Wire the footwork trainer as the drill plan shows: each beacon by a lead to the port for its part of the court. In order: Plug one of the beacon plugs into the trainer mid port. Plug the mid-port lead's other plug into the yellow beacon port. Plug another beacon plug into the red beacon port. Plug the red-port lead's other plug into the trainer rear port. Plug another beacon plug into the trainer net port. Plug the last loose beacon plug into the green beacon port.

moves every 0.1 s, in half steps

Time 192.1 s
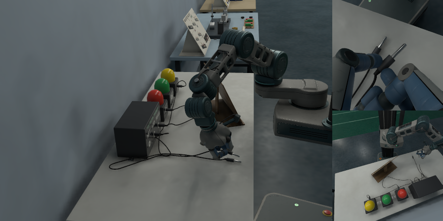C526 R546692540538589527446545429004t500475658i476500599m500499647r479500625e560598568

R475440516518554533500
R469444519517556534500
R466448521514556533500
R461454524511556533500
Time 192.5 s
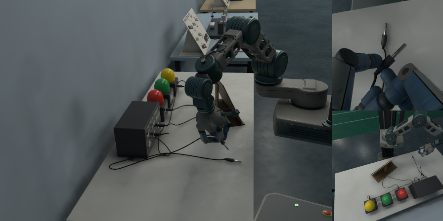C526 R539681544526594524413533463004t500475658i476500599m500499647r479500625e566588575

R458458528510556534500
R455462530508558535500
R452466533507558533500
R451474536504558532500
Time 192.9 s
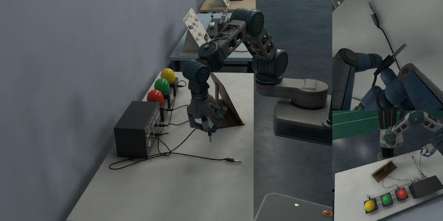C526 R529673551512597520401511506004t500475658i476500599m500499647r479500625e570583581

R450480534501558531500
R453488535499558530500
R453496535496558530500
R457504533494560531500
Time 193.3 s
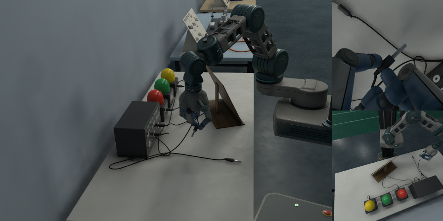C526 R518671558499599516413491548004t500475658i476500599m500499647r479500625e572580587

R460512531491560530500
R463522532490560528500e504508528
R463528532488560527500
R465536531485560527500
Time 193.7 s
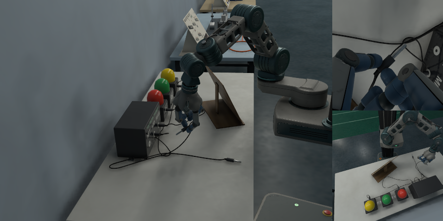C526 R509676565485598513445481582004t500475658i476500599m500499647r479500625e573581592

R466540526482558526500
R464546527480558525500
R463552528479558523500
R456562527478558522500
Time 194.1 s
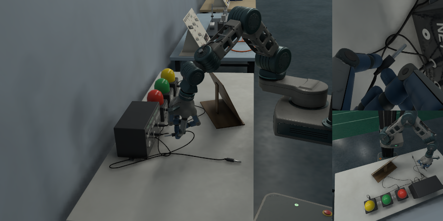C526 R501686571473596508488488599004t500475658i476500599m500499647r479500625e571584596

R451572527477554520500
R454566523481540515500
R464552518487524510500
R480530509494510506500
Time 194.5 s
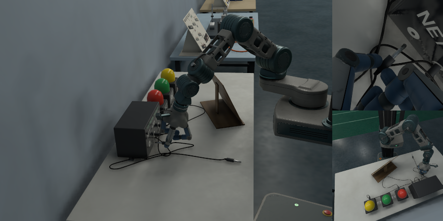C526 R492699575466594505515500599004t500475658i476500599m500499647r479500625e564591596

hold
R500500500
hold
R500500500500500500500
hold
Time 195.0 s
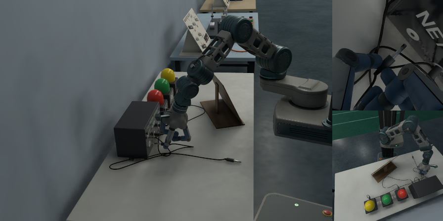C526 R492699575465594505515500599004t500475658i476500599m500499647r479500625e564592596

R494498501499500498500
R479498500496500493500
R473498501497498490500
R476498502498498492500
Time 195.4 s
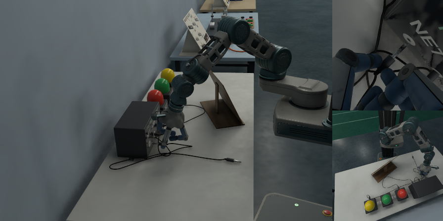C526 R489699575469595504515501599004t500475658i476500599m500499647r479500625e561593597

R483498503
R486500503
R486500503
R486498503499500503500
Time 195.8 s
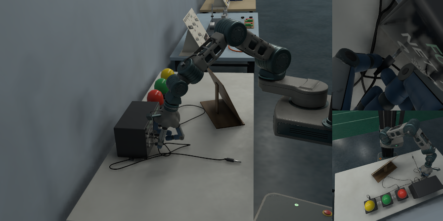C526 R485699576470595503514501599004t500475658i476500599m500499647r479500625e558595597

R487500505501500506500
R489502504503500510500
R489502504503500510500
hold
